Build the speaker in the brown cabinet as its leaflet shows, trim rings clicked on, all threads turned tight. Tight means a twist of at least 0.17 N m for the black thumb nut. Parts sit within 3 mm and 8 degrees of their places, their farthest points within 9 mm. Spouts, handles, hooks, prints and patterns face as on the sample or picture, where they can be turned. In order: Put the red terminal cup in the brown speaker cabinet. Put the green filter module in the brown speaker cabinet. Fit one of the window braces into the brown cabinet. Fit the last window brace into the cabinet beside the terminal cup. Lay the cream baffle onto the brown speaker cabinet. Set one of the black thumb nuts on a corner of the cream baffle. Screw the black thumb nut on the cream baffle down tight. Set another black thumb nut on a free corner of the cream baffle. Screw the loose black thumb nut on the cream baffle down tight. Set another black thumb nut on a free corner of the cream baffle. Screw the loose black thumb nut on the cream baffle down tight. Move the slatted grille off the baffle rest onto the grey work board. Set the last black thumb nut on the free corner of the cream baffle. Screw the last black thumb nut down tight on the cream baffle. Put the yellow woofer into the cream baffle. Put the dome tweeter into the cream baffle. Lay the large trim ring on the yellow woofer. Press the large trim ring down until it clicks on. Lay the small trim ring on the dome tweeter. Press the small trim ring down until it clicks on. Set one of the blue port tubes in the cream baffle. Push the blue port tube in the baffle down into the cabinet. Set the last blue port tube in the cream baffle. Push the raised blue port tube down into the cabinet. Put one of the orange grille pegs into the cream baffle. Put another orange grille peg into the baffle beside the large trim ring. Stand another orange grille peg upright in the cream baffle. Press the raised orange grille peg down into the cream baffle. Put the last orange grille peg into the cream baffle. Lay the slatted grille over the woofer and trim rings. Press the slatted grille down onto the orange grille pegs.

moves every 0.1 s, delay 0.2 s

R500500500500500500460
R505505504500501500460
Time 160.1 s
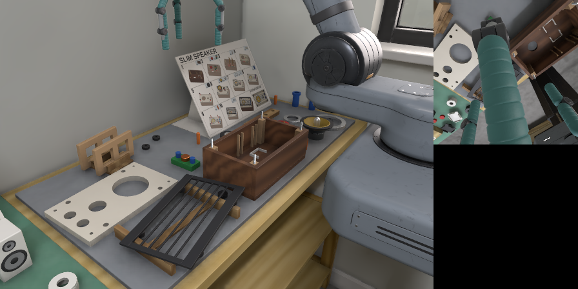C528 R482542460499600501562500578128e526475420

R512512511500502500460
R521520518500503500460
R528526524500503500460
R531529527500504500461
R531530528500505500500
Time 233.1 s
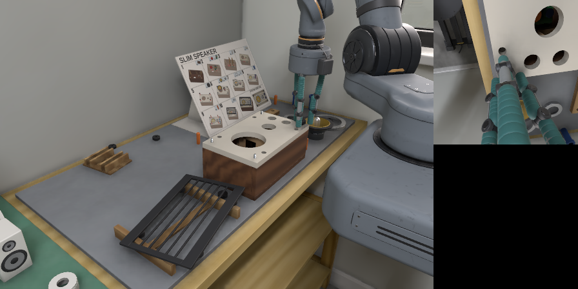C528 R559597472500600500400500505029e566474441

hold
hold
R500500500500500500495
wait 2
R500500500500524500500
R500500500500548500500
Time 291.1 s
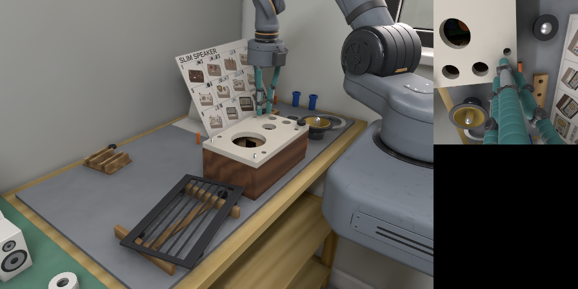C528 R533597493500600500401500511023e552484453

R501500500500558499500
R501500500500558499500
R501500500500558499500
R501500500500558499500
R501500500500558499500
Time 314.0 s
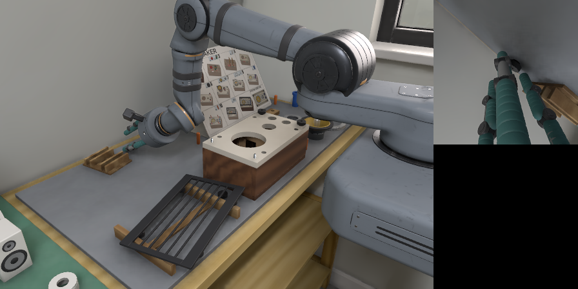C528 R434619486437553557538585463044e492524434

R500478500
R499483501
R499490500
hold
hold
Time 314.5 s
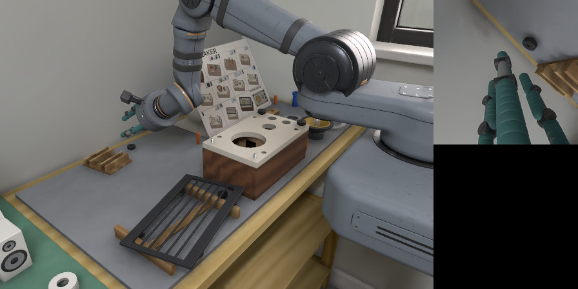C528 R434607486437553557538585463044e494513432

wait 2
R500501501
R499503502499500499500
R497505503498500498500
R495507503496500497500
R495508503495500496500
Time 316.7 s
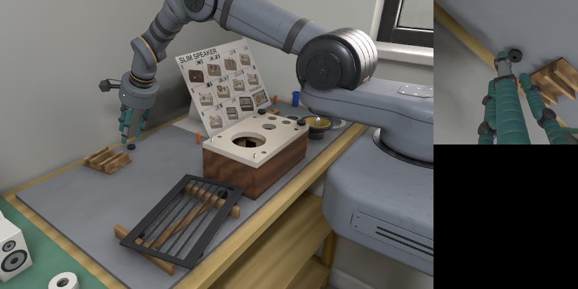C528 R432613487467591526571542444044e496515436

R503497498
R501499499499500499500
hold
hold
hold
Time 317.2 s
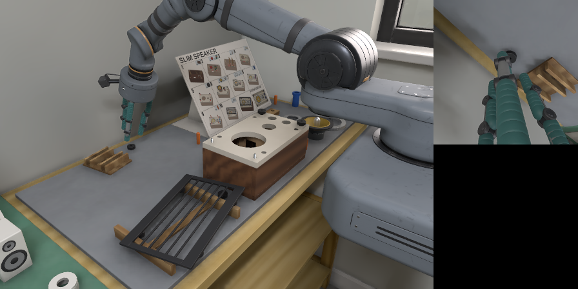C528 R435611486472594522573535442044e496515437

R500500500501498500500
R500501500503491498500
R500502500505482496500
R500502501508473494500
R499503501510466492500
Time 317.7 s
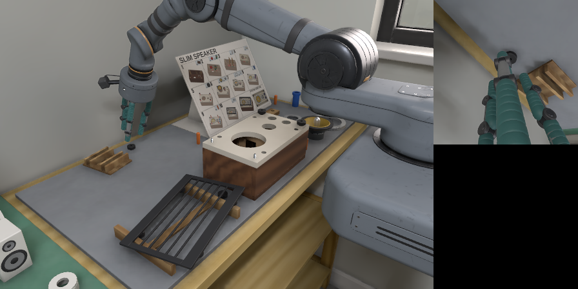C528 R435611486472594522579535450044e496516437

R499503501511463491500
R499503500511462491500
R499502500510462492500
R500503501510462492500
R500503501511462492500
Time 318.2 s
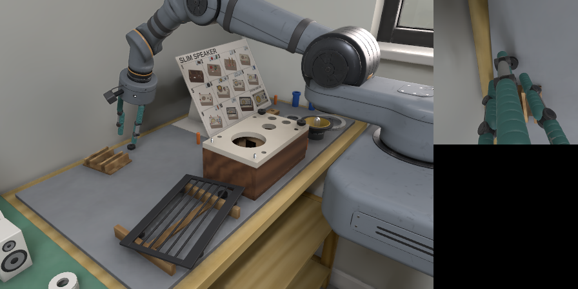C528 R434613486473594522596525515044e496517438

R499503500511462491500
R499503500511463491500
R499503501511463491500
R499502502510463492500
R499503500510465492500
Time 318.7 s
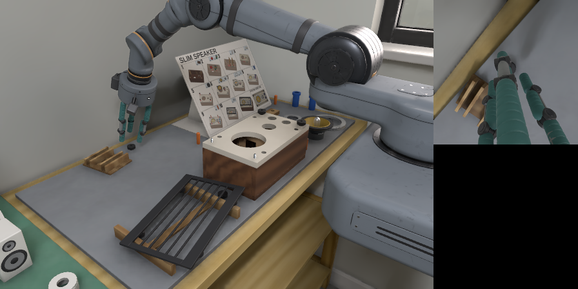C528 R434614486473594522564501577044e497519439

R500503500508472494500
R499501499506480496500
R500500501503490498500
hold
hold
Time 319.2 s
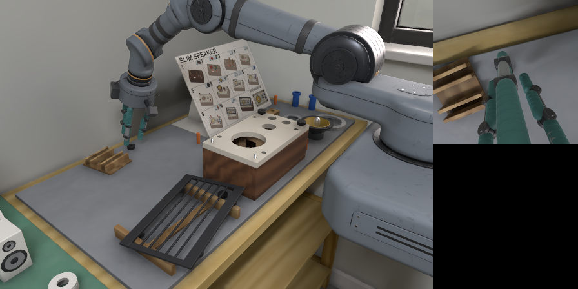C528 R434615487472593522518482597044e498521440

hold
R498508501
R495515502
R495517502
R496513503500500500481
R498507502
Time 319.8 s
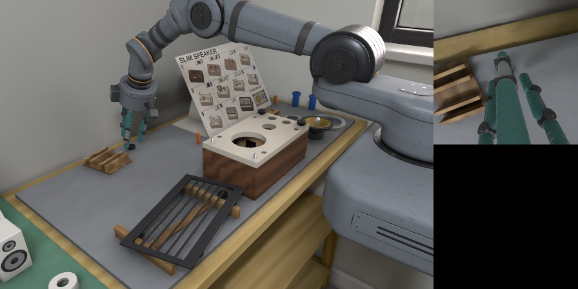C528 R433619487472594522517482597044e497525441

hold
R500501500
hold
hold
hold
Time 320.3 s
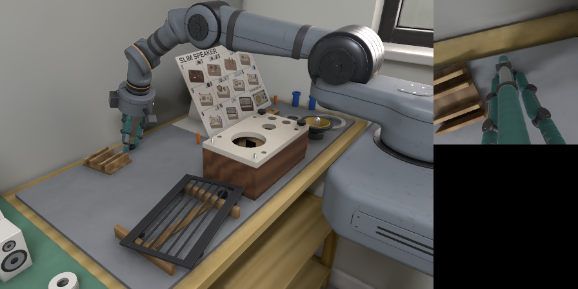C528 R432622488472594522517482597030e496529441

hold
R500498500
R502489498500499499500
R507480495500496499500
R519476487499491499500
R532477479499487499500
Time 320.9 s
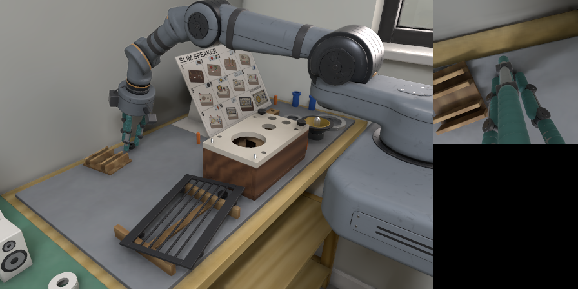C528 R432621488473594522517482597029e496528441

R539478475499485498500e532456500
R540479473498484498500
R539480473498483498500
R539480473498483498500
R539480472498483498500
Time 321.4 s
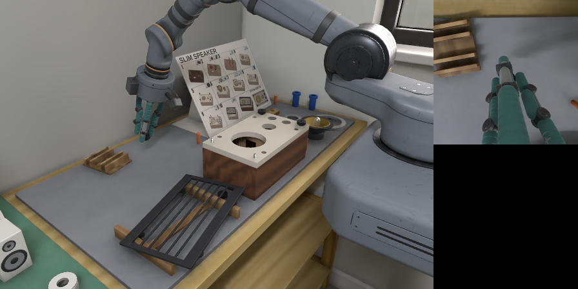C528 R448608477470594515494482598029e510505440

R539480473498483499500
R538480474498483499500
R538480473498483500500
R538480473499483500500
R539480473499483501500
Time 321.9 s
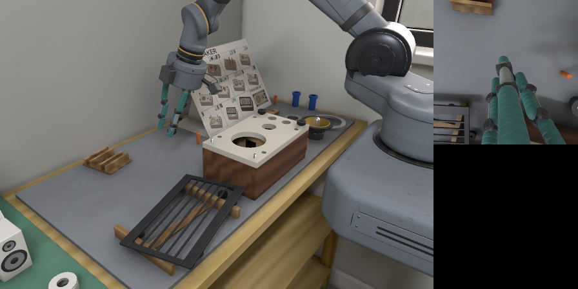C528 R468598463468595505464483592029e529489437

R538480474499483501500
R535483476499485501500
R524495482499489500500
R512506490499493500500
R504508496
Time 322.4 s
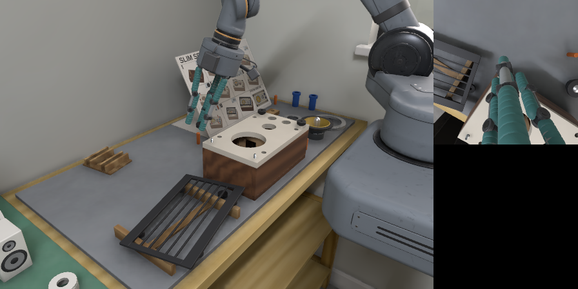C528 R489587449466594496439482577029e551478430

hold
hold
R500500500
hold
R500503500
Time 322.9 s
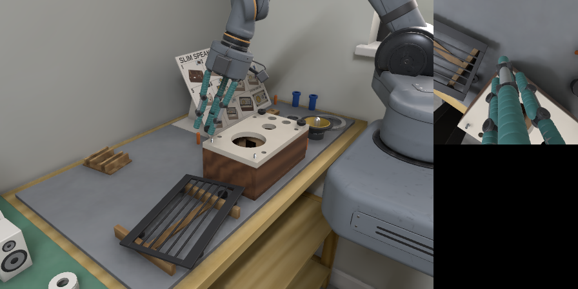C528 R492589447466594493435482574029e553478430

R502504499
R503505499
R503505499
R502505500
R502505500
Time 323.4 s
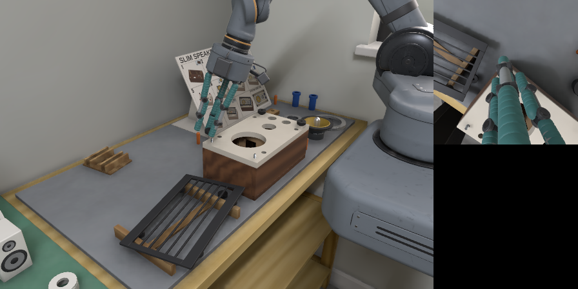C528 R493591446466594493435482574029e552479431

hold
R501502499
R501502500
R500504500
R500505500
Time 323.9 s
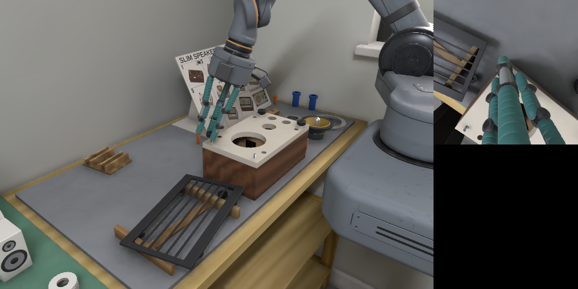C528 R494593446466594493435482574029e552480431

R500506500
R500506500
R500503500
hold
R499502500
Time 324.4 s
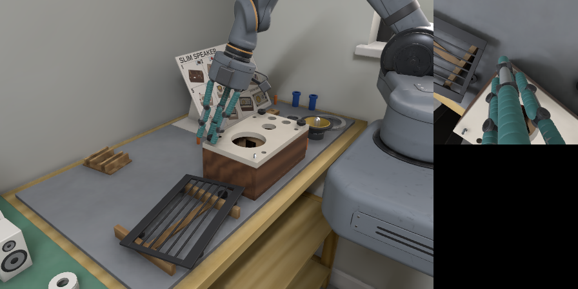C528 R494595446466594493435482574029e551481432

hold
hold
R500500500
hold
hold
hold
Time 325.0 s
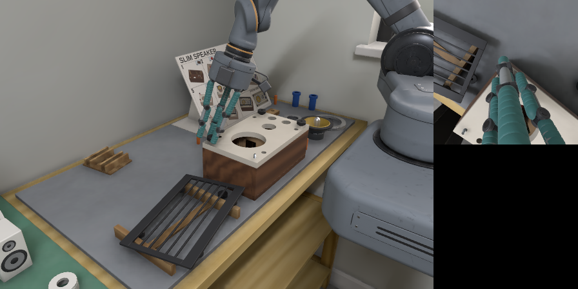C528 R494595446466594493435482574029e551481432

R499500500500500500517
hold
hold
hold
hold
hold
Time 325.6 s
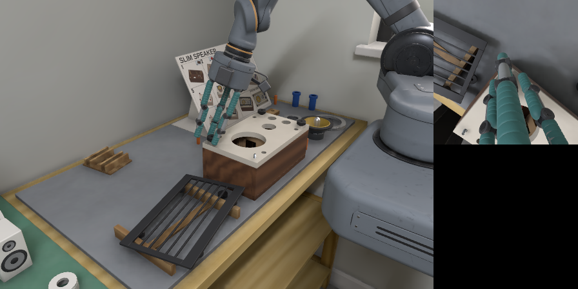C528 R494595446466594493435482574044e551481432

hold
R501498501502496498500
R501495501504490496500
R501495500507482494500
R502496500509475491500
R502499501509470490500
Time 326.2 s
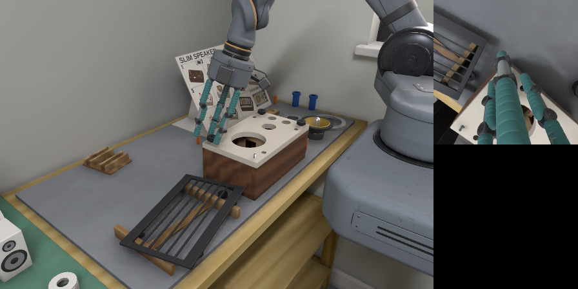C528 R494594446469595493429482568046e550480431

R502502501508469489500
R502504501507470489500
R502505501506472489500
R501504500504477491500
R501503500503483494500
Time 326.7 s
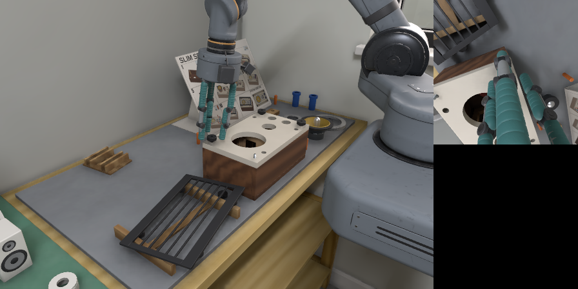C528 R495594447489599497403490521046e541481429

R501501500501491497500
hold
hold
hold
R500501500500491500488
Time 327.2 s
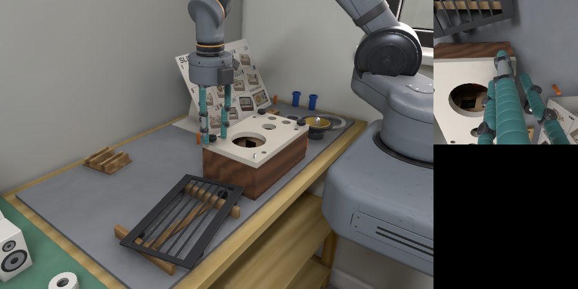C528 R495595447500600500400500494046e535482429

R500502500500480500500
R500502500500470500500
R500502500500466500500
R500502500500471500500
R500502500500479500485
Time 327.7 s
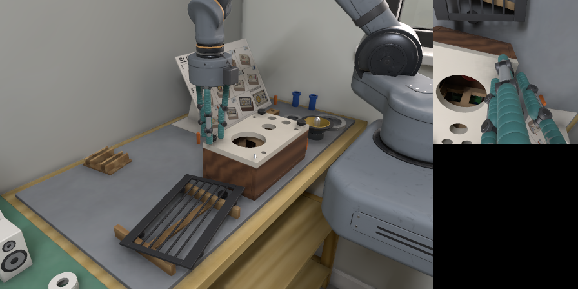C528 R495596447500600500407500462034e535483429

R500501500500488500500
hold
hold
hold
R499500500500501500495
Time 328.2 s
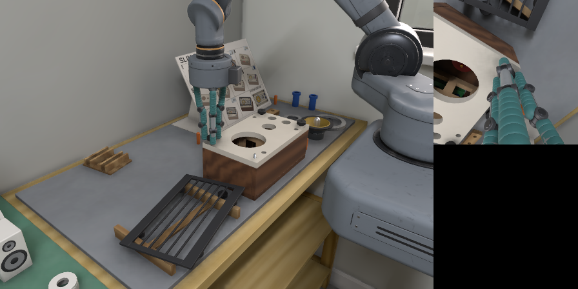C528 R496596447500600500421500439024e535483429

hold
hold
R499500500500523500500
R499500500501546500500
R499500500501556500500
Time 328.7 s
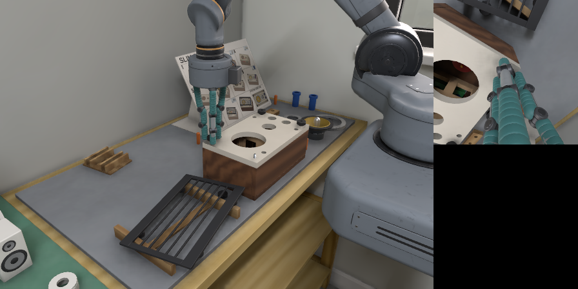C528 R496596447500600500418500442023e535483429

R499500500501557500500
R499500501501557500500
R499500501501557500500e501501500
R499500501501558500500
R499500501501557500500
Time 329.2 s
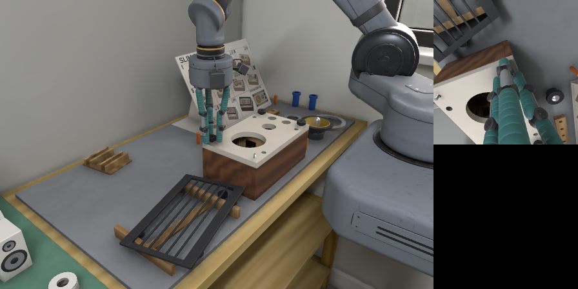C528 R496596446500600500408500539023e534482429

R499500501501557499500
R499500501501557499500
R500500501501557500500
R500500501501557500500
R500500501501556499500
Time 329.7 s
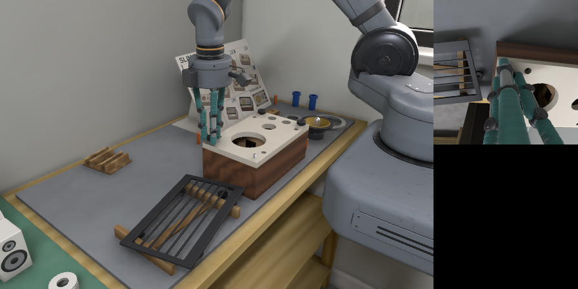C528 R495596446500600500489500599023e534482429

R500500501501556499500
R500500501501557500500
R500500500501557500500
R500500500501557499500e500501499
R500500500501556499500
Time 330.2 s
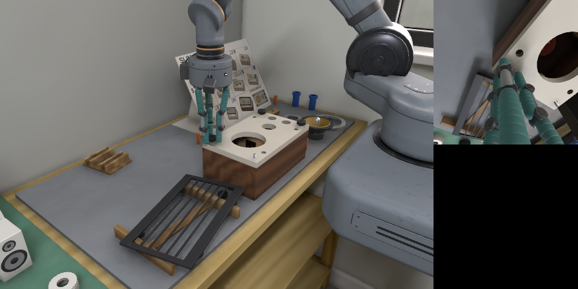C528 R495597447500600500581500558023e533481429

R500500500501556500500
R500500500501557500500
R500499500501557499500
R500499500501557499500
R500499500501557499500
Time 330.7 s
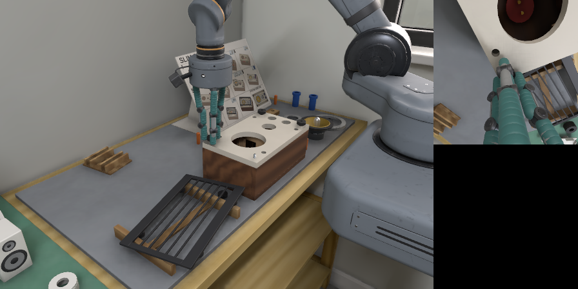C528 R495597447500600500591500459023e533481429

R500499500501556499500
R500499500501556499500
R500499499501557499500
R500499500501557499500
R499499500500553499510
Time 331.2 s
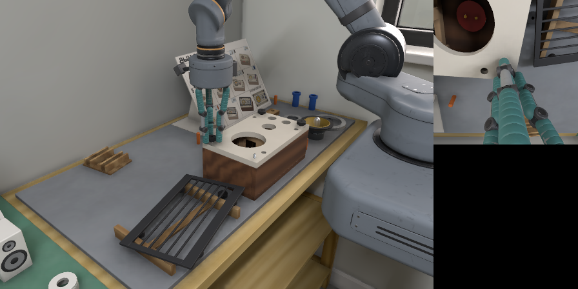C528 R496597447500600500509500400023e531480428

R499499500500536499508
Re492497496
R501501499500482499500
R500501499500456500500
R501500500500444500500
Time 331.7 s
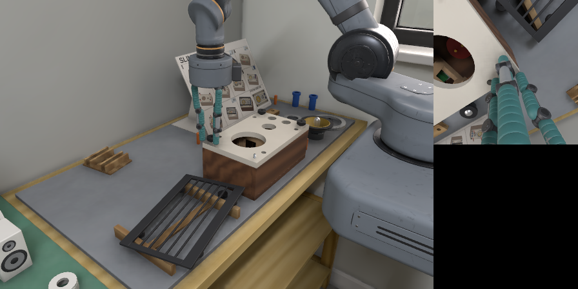C528 R495596447500600500451500413031e529479427

R501499501500442500500
R500500500500442500500
R500501500499442500500
R500500500499442501500
R500500500499442501500
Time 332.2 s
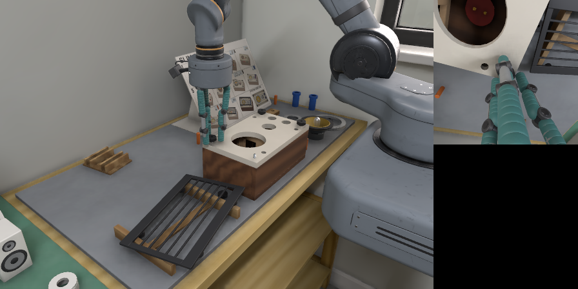C528 R495597447501600501549500413031e529479427

R500500500499442500500
R500500500499442500500
R500500500499442500500
R500500500500442500500
R500500500500442501500
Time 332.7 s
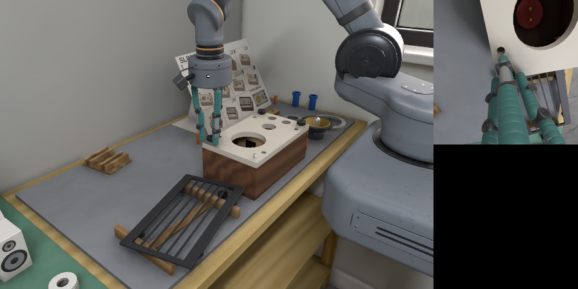C528 R495597447500600500600500502031e531480428

R500500500499442500500
R500500500499442500500
R500500500499442500500
R500500500499442500500
R500500500499442500500
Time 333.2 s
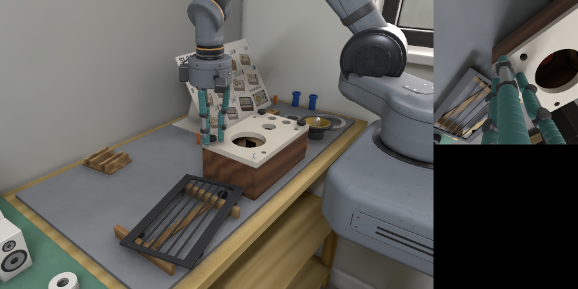C528 R495597447500600500545500589031e532481428

R500500500500442500500
R500500500500442500500
R500500500499442500500e505502501
R500500500499442500500
R501500500499442500500
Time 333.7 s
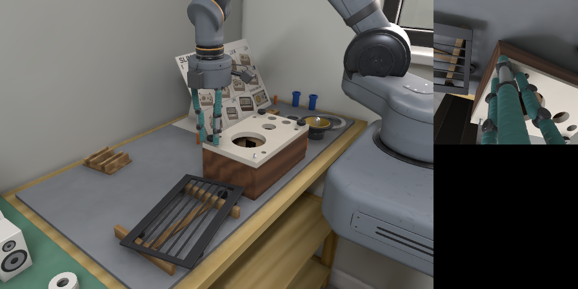C528 R495596447500600500443500582031e532481428

R500500500499442501500
R499500500499442500500
R500500500500442500500
R500500500500442500500
R500500500500445500488
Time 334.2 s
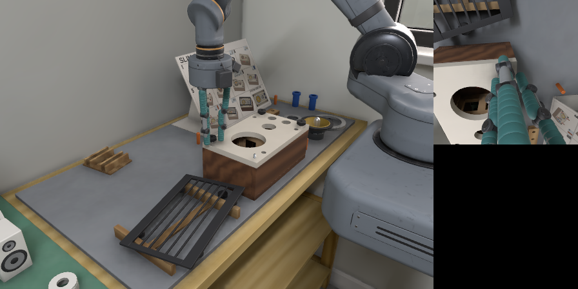C528 R495596447500600500401500488031e534482429

R500500500499462500500
R500500500499481500500
hold
hold
hold
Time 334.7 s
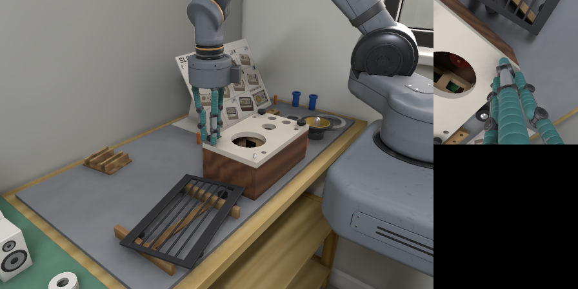C528 R495596447501600500431500428024e534482429

R500500500500500500495
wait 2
R500500500501524500500
R500500500501548500500
R500500500501557500500
R500500500501558500500
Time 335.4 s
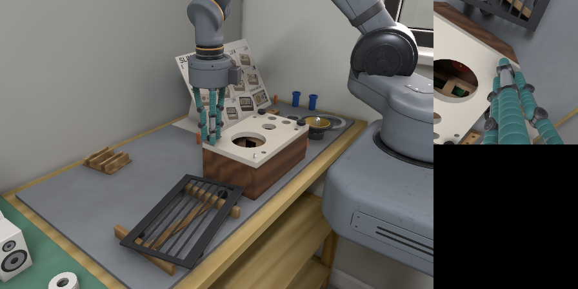C528 R495596447500600500416500446023e534482429

R500500500501558500500e502501500
R500500500501558500500
R500500500501558500500
R500500500501558499500
R500500500501558499500
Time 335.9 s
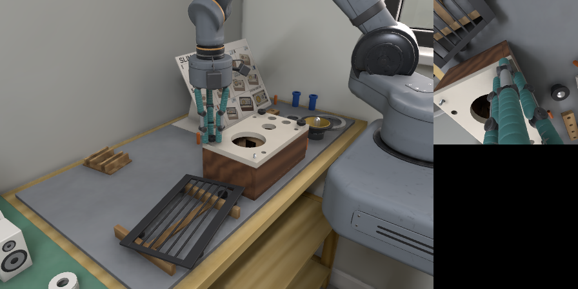C528 R495597447500600500412500548023e534482429

R500500500501558499500
R500500500501558499500
R500500500501558499500
R500500500501558499500
R500500500501558499500
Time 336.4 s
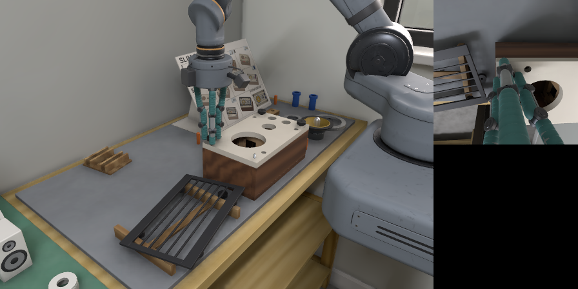C528 R495597447500600500501500600023e533481429

R500500500500558499500
R500500500500559500500
R500500500501559499500
R499500500501558499500
R499500500501558500500
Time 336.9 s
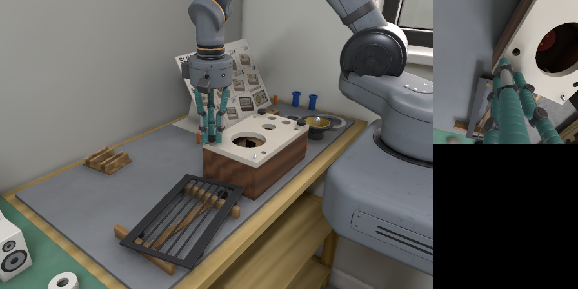C528 R496597447500600500589500546023e532480428

R499500500501558500500
R499500500501558499500e500500499
R499500500501557499500
R499500500501558500500
R499500500501558500500
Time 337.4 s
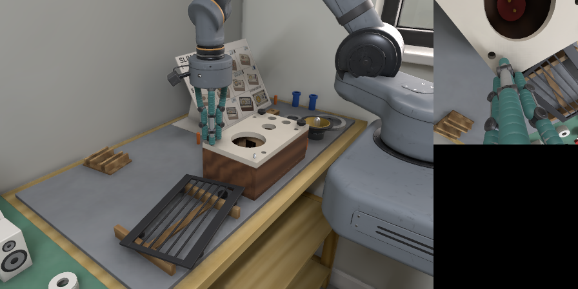C528 R496597447500600500582500443023e530480428

R499500500501558499500
R499500500501558499500
R499500500501558499500
R499500500501555499510
R500500500501537499508
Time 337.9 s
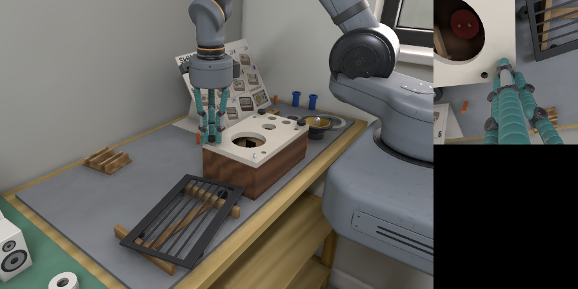C528 R496597447499600500489500401023e529479427

hold
R500500500500482499500
R500500501499456500500
R501500500499444500500
R501500500500442500500
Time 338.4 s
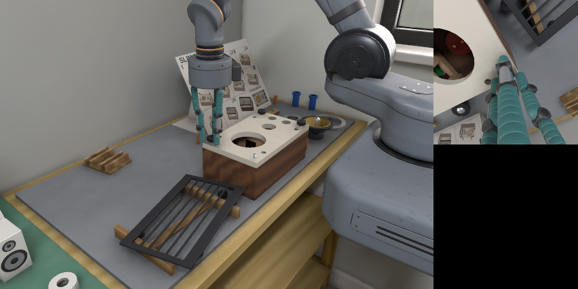C528 R495597447500600500466500406031e528478427

R500500500500442500500
R500500500499442500500
R500500500499442500500
R500500500499442501500
R500500500499442501500
